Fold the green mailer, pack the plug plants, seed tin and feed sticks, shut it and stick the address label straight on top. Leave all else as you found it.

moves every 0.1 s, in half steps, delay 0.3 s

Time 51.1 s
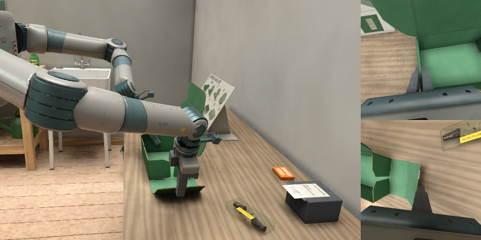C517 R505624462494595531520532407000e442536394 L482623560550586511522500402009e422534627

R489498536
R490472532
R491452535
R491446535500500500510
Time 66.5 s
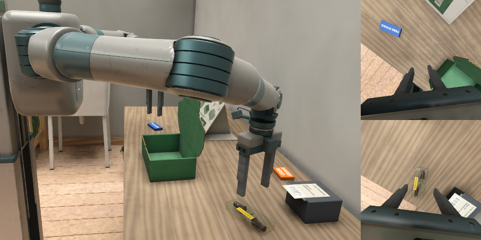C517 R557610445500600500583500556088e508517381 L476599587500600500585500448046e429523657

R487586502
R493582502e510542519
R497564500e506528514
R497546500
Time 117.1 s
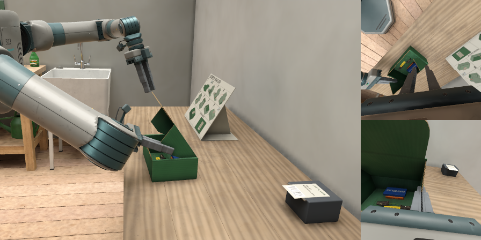C517 R498606501591538520520502402002e463564409 L473566564532594493545492589036e406510640

L536482430508542515500
L534484429507542517509
L534486429507544517500
L538488427508544518506
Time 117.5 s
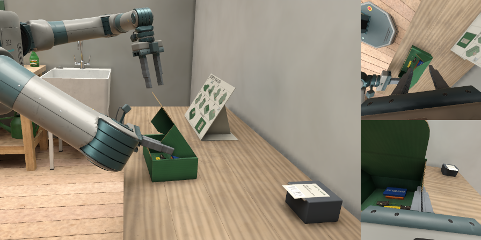C517 R498606501591538519520502402002e463564409 L478560555520598490566494574055e417504631

L543496425509544516500
L551510419508544515500
L559528413508544515500
L560538415506540514500
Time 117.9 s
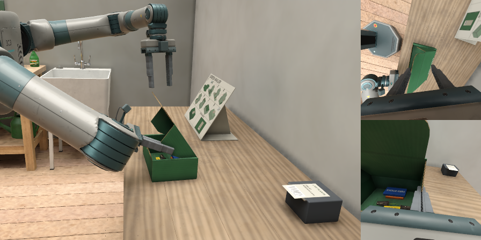C517 R498606501590538520520502402002e463564409 L485558544507599491583499555070e429502617

L552540423506534511500
L538528445505524507500
L520516469
hold
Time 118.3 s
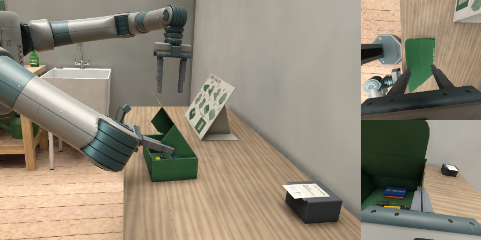C517 R498606501590538520520502402002e463564409 L494561530495600495594506533070e442503597

hold
L497498503
L499498501500500500500
hold
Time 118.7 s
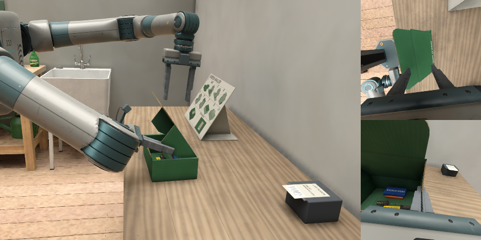C517 R498606501590538520520502402002e463564409 L499565523491600498597509522070e447505586

L497498500
L494500500
L479512497
L464528492500498500500
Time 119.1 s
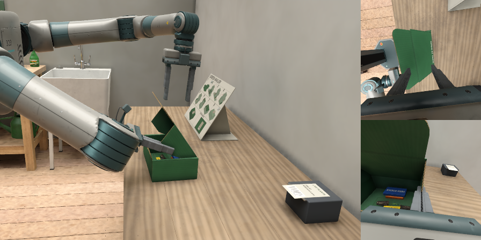C517 R498606501591538519520502402002e463564409 L499565523492600498597509522070e447505586

L453542490
L453548490
L460556491
L468564493
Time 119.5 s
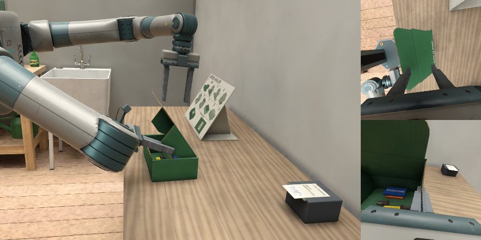C517 R498606501591538519520502402002e463564409 L497567522492600498597509523070e446506587

L481572497
L494572500
L512572505
L526566507501500499491
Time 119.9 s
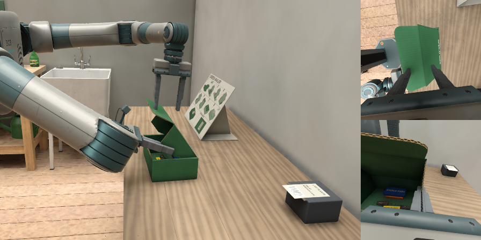C517 R498606501591537520520502402002e463564409 L490575521491600498597509523071e446511590

L532554510
R496498502501500501526 L530542508
L519528506
R492496500 L509514502500500497500
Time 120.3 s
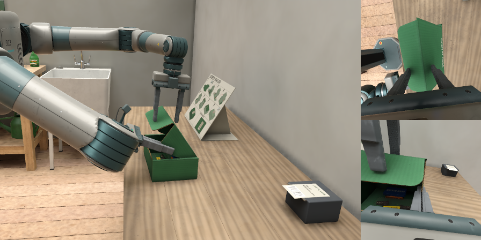C517 R498606501591537519520501402002e463564409 L491586521491600498597510523063e446518590

R478490494 L501504501
R460482491 L497502500
R434472484e496508502
R419464476e496508499 L494502500
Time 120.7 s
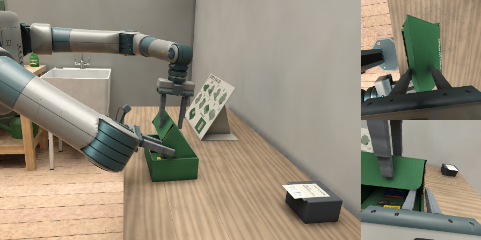C517 R498606501591538519520502402028e463564409 L495592522490600498597510523062e447521589

R441472449499498499500e492494464 L492506500502500491500
R479484422499496499500e486474420 L487514499505500483500
R517496400497496497500e478458381 L483522498508500473500
R535500397494496497500e473448374 L479530497509500465500e490496526
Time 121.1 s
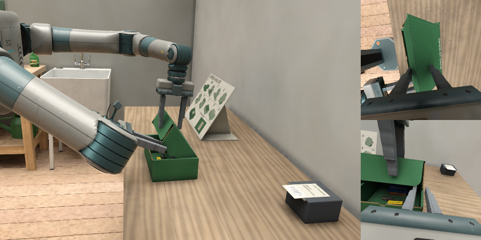C517 R489602499590538520520502402028e462565409 L494592521491600498597509523062e446521589

R548500419484492494500e479446403 L477534496511500461500
R557498449471488487500e494444441 L476538497509500460500
R562496470461486484500e505448470 L476540497509500460500
R565494478457486483500e512448484 L479542497509500460500
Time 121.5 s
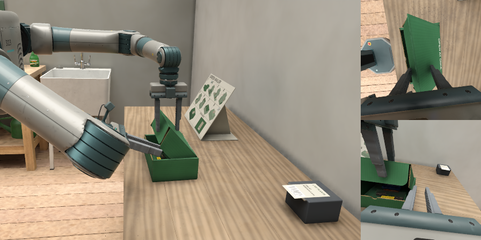C517 R489601484590537521522501403028e459560393 L492595521504600501597496523062e445520593

R567494479457486483500e512448487 L482542500509500460500
R567492479457484483500e511448491 L480540498509500463500
R565494478457484483500e509450492 L466528493
R564494479457484483500 L453518490501500496505
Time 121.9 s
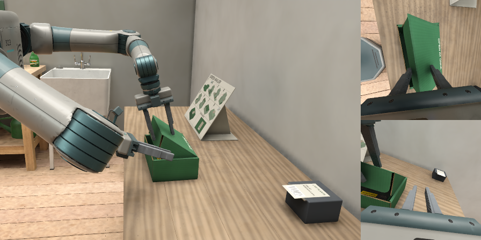C517 R499601477592534521529480406028e459551385 L489601520528596507593471522063e444521595

R564494479457484483500 L458520490496500510500
R564492479457484483500 L476528494494500522500
R564492479455484481500e508458500 L489540498493500526500
R564492479455486481500e506468500 L496544502493500526500
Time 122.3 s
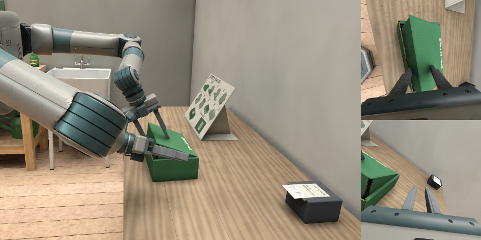C517 R509600474593531521533458416028e460543383 L485606519543590510587456521064e444525594

R566494481457486483500e501476493 L499540501496500523500
R568494481457486483500e493490483 L500526503495500517500
R574494478457484483500e495488488 L499496501496500513500
R583492473457484483500e494490486 L499462504497500506491
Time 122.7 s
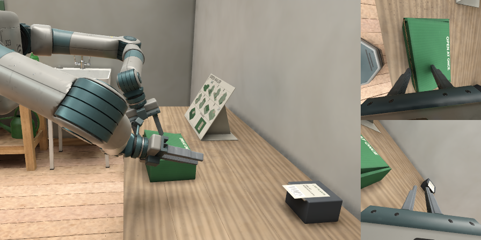C517 R521599469594526523534432435028e461536382 L481612518532595508592467522068e444528594

R600488469458484481500e498486493 L507432522497500506500
R616488464459484482500e495494490 L514418545498500509484
R627486460459486482500e501494501 L524428575496500513500
R632488457461486484500e509492514 L529446596497500516483
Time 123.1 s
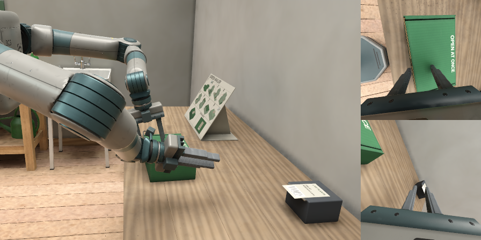C517 R534598466594522525531415458028e460534380 L481613518524597506594476522059e444529595

R634488459462486485500 L534462611497500519500
R631490459464488486500 L537468614495500520484
R616490464468490488500 L538470617495500520500
R592490469474492490500e519504536 L536470613494498519491
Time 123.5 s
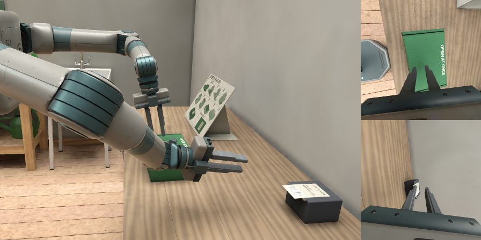C517 R554597459594519528525405481028e460533379 L485602528518598504596482523026e440521603

R554492481484494494500e516500530 L530472599497500516500
R524494492e511498521 L523478579496500513500
R505496497e506500514 L514486550
Re505504510 L506492524
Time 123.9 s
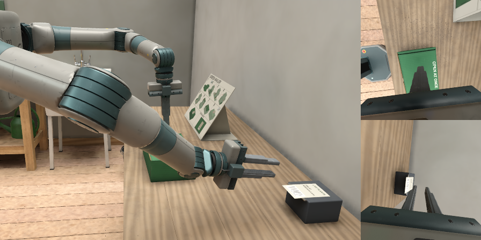C517 R575596452593518531518402502028e463532384 L492597547506600501597494523000e434518612

hold
hold
hold
hold
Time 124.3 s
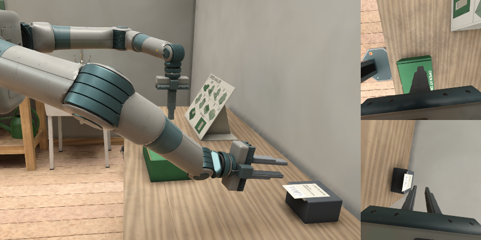C517 R578595451593518532517402505028e464531385 L495594557500600500597500523000e432517615

hold
hold
L500500500
hold
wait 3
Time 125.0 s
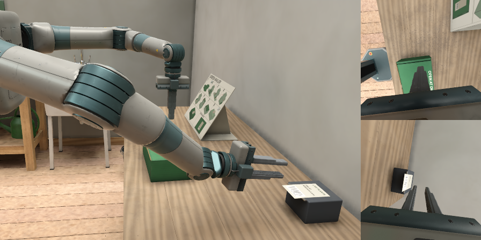C517 R578595451593518532517402505028e464531386 L495594558500600500597500523000e432517615

R497516500
R499540499
R500570497499498499500
R503588497
R511588499e504576547
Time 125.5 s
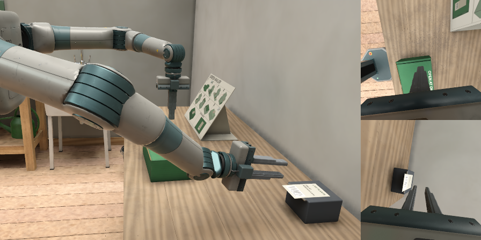C517 R578596451593518532517402505028e464532386 L495594557500600500597500523000e432518615

R522574506500498500500
R536544514
R545520516
R543504517
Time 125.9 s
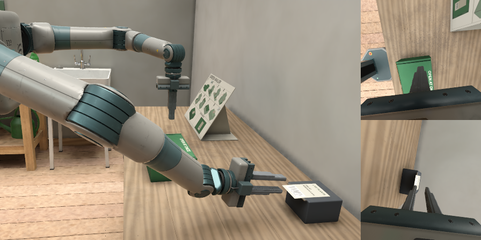C517 R579609451593518533517402506028e463543390 L495594557500600500597500523000e432518615

R536498514
R520496510
hold
hold
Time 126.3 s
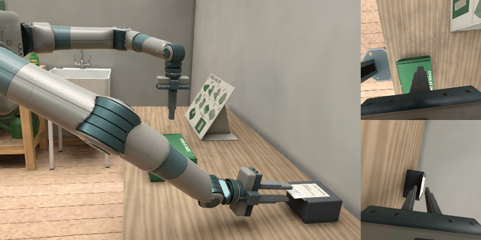C517 R586615453593517533517402506028e465549398 L495594557500600500597500523000e432518615

R497496500500500500472
hold
hold
hold
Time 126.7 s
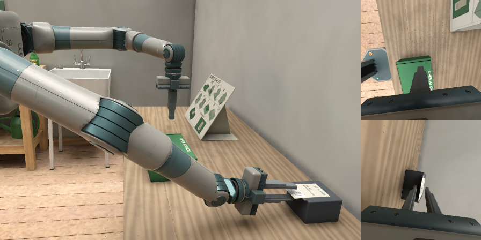C517 R589615454593518533517402506028e466551402 L495594557500600500597500523000e432518615

R497504500497500500500
hold
hold
hold
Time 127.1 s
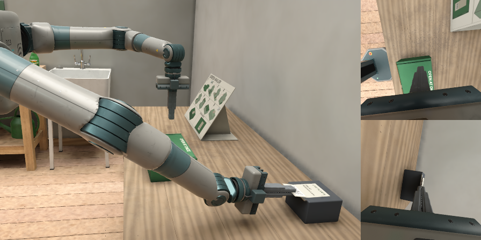C517 R589614454593517533516401504000e466551402 L495594558500600500597500523000e432518615

R499492501
R500476503497500500500
R501446501500500494500e507472493
R497416503503500484500e503468484
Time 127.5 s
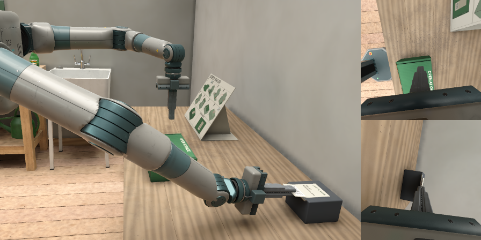C517 R589614454593516533515401504000e466551402 L495594557500600500597500523000e432518615

R474400514507500477500e498466472
R448400531509500475500e494470465
R419418551506498484500e494466462
R402438565503498494500e494464465
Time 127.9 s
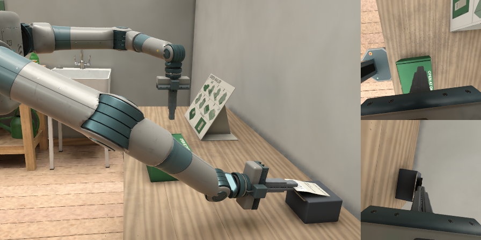C517 R590608454593514533513401504000e466547399 L495594557500600500597500523000e432518615

R391454574e497464476
R387462578499498504500
R385466580499498507500
R385466580499498507500e504472498
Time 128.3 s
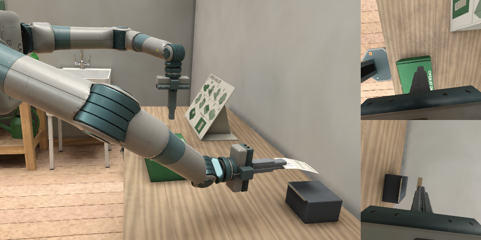C517 R579594461594503534503400501000e465540392 L495594557500600500597500523000e432518615

R385466580499498507500e509476511
R385466580497496506500e511482518
R384472581497496506500e514486529
R384478581499498507500e516494536
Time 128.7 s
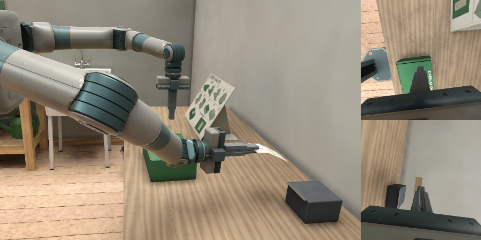C517 R561588474594507534507400501000e465535389 L495594558500600500597500523000e432518615

R384492581499498507500e518508549
R384504581499498507500e519522560
R385518580e519534568
R385524580500498506500e518540575
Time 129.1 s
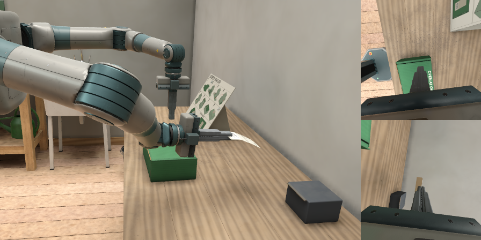C517 R542583487593510535510401503000e467531392 L495594557500600500597500523000e432518615

R387530578499498507500e516546581
R385532577499498507500e512550589
R385530577499498507500e508554596
R384532579e504560600
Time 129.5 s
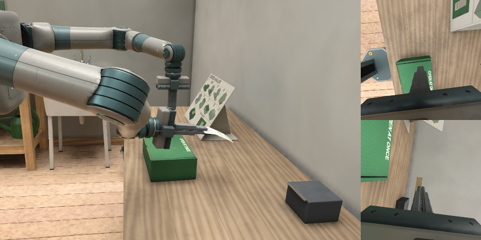C517 R523586501592514536514401503000e470535402 L495594558500600500597500523000e432518615

R384532579499498507500e499562603
R388530577e493562604
R403526566497498506500e490552593
R421520553499500504500
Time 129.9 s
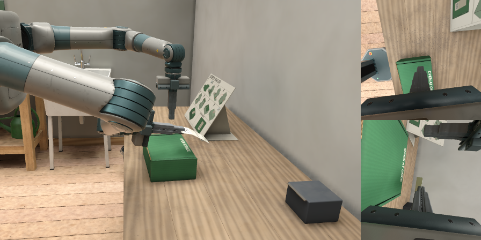C517 R505591514591518537518402504000e472544417 L495594558500600500597500523000e432518615

R451512531500500503500
hold
R492500503
hold
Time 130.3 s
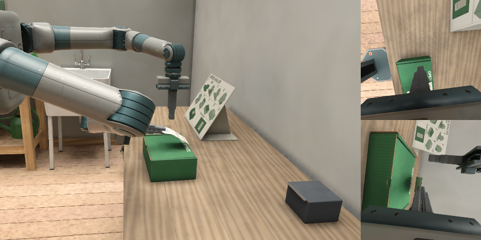C517 R489595525590521537521402505000e470553433 L495594558500600500597500523000e432518615

hold
hold
hold
hold
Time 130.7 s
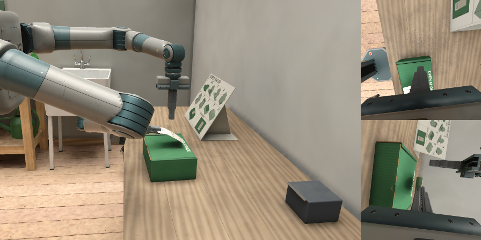C517 R485597528590522537522403505000e470556436 L495594558500600500597500523000e432518615

R500500497
R501500496
hold
hold
hold
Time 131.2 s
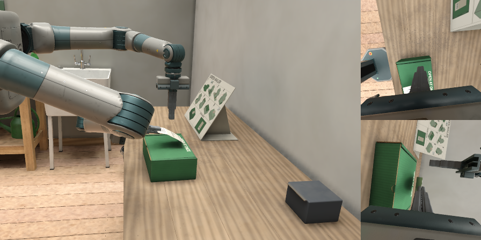C517 R485597528590522537522403505000e470556436 L495594558500600500597500523000e432518615

R496510499 L502502486
R496522499 L507508468
R491540498 L514518445
R489548498 L519522431
R486550495 L523526421500502500500
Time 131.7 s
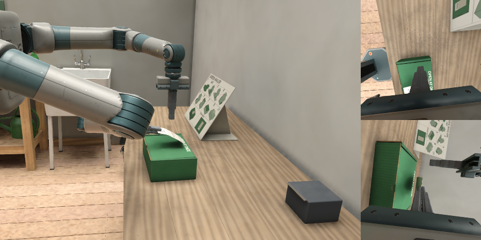C517 R485597527590522537522403505000e470556436 L495594557500600500597500523000e433518615

R486542495 L522528418
R489524498 L522528418500502500500
R493510499 L521530422
L516542437
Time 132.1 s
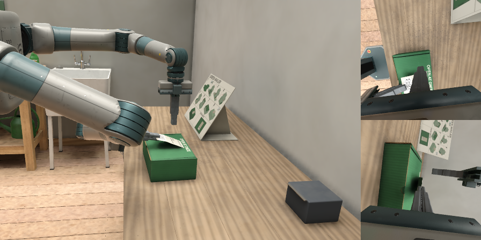C517 R484605527590522537522403505000e467561436 L498598548500600500597500523000e438520607

L510554453
L504556474
L501548487
L497538497
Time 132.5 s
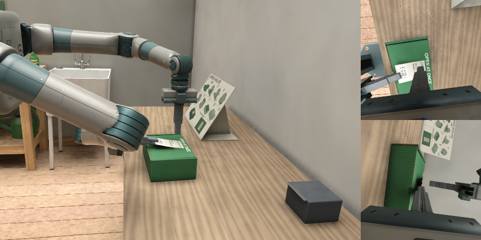C517 R483608527590522537522403505000e466564436 L502603535499600500598501522000e444524596

L497526500
L497516500
R497498500500500500513
hold
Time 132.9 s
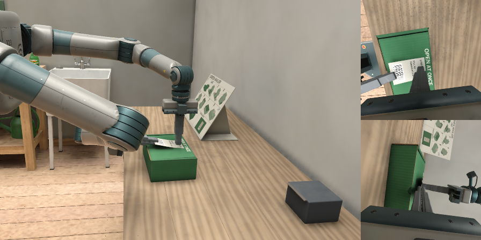C517 R483608527590522537522403505000e466564436 L503612531500600500598500522000e445529592

hold
hold
R497498497e497508492
R483496492e489524482
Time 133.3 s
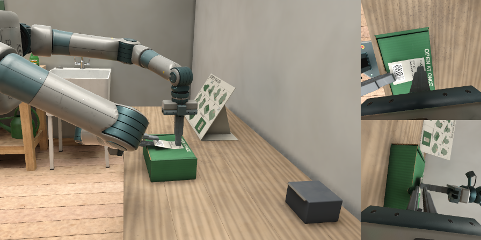C517 R483608527590522537522403505013e466564436 L503613531500600500598500522000e445530592

R465494482e480542471
R453486463e472554451
R455476446500500500505e468554428 L496508499
R479466430500494500500 L490492496
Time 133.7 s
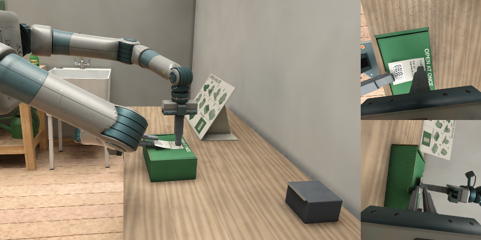C517 R482608527590522537522403505013e466565435 L503613531500600500598500522000e445530592

R508462422501488499515 L478474494
R526464426500476497500 L453470490
R525470439500464497514 L434476487
R521478449500458500500 L441502488e494496516
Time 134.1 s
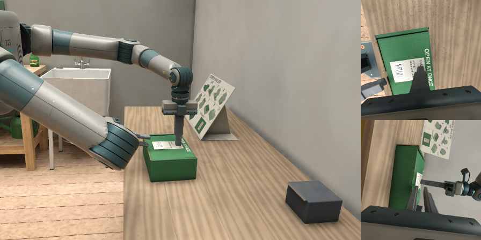C517 R475605519590523538523403505018e461573425 L503613531500600500598500522000e445529592

R517480454500454500515e492390353 L464522492
R517482454500454500500 L487530496
R517484454500454500508 L496528499
R513486458500460500500e455428382
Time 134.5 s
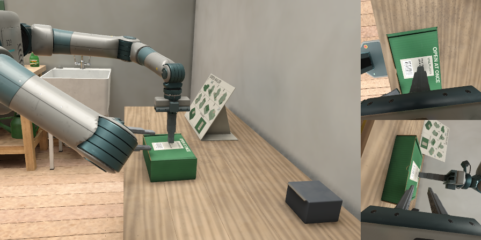C517 R479600508582522553521403509047e462560402 L495610530500600500598500522000e443527596

R508490467499468501500 L496508502
R505494480499480501500 L489490501
L479472497
R500498500500496500500 L454468491
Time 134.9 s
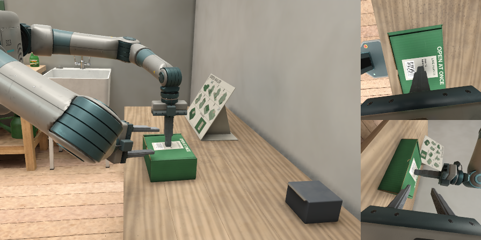C517 R483597501566522572517402513070e458544380 L493613529500600500598500522000e443528596

L436476488
L441502490
R497498500 L464522495
L487532499
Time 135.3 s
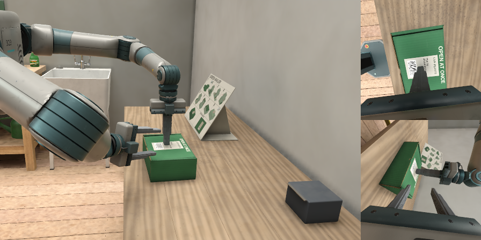C517 R484597498559522577517403515070e454541373 L491610528500600500598500522000e443527597

L496530499
L497518500
hold
hold
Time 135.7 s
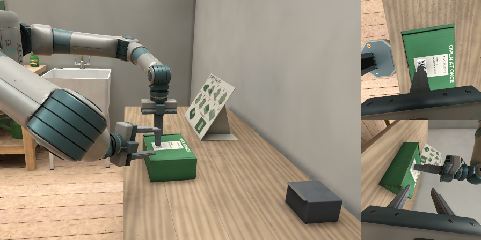C517 R483597498559522577517403515070e454541372 L483612527500600500598500522000e442528599

hold
hold
hold
hold
R499498504
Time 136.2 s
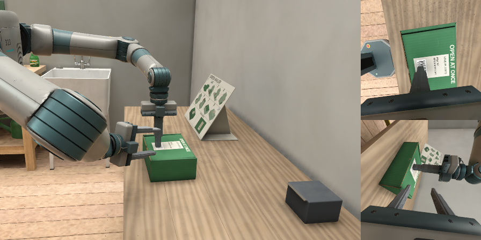C517 R483597498559522577517403515070e454541373 L484613527500600500598500522000e442529599

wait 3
L497488500
L495464506500502500510
L487436529
L481420558500500500520
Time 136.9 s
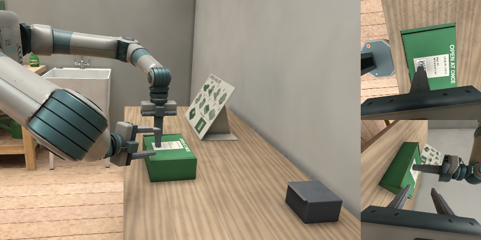C517 R483597498559522577517403515070e454541373 L484613527500600500598500522000e442529599

L469426588
L463442607500500500513
L460454617
R499500501 L460458620500500500513
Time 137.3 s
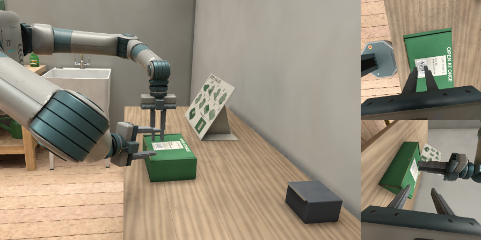C517 R484597498559522577517403515070e454541373 L482606530500600500598500521023e440524603

L459458621e425470586
L459458621500500503513
L458458618
L460460617501500501508
